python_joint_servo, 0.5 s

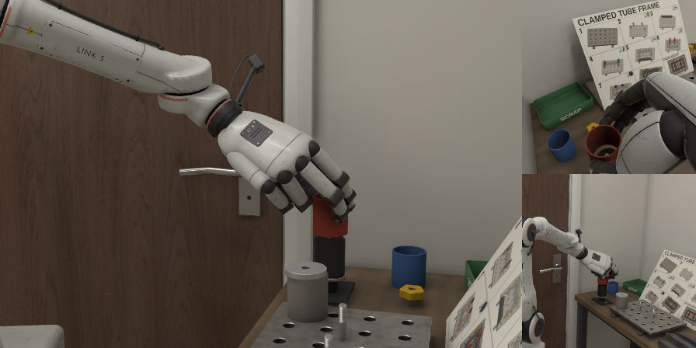R joints -18 -11 123 -68 46 121, 627 74 152, 58 28 -77, 43 -90 0, 48, tips 22 31 176, 34 100 178, 9 100 177, -14 60 79, -31 60 72. Torso joints 363. Camera 457 -957 388, 6 98 -18, 100 -7 -1
arm.servo_j([-0.319, -0.196, 2.149, -1.192, 0.801, 2.105])
arm.gripper.move(0.048)
arm.move_thumb(0.022, 0.031, 0.176)
arm.move_index(0.034, 0.100, 0.178)
arm.move_middle(0.009, 0.100, 0.177)
arm.move_ring(-0.014, 0.060, 0.079)
arm.move_little(-0.031, 0.060, 0.072)
torso.move(0.363)

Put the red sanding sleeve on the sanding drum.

arm.servo_j([-0.318, -0.141, 2.233, -1.330, 0.720, 2.329])
arm.gripper.move(0.033)
arm.move_thumb(0.022, 0.046, 0.174)
arm.move_index(0.034, 0.093, 0.177)
arm.move_middle(0.009, 0.094, 0.176)
arm.move_ring(-0.015, 0.061, 0.079)
arm.move_little(-0.030, 0.059, 0.073)
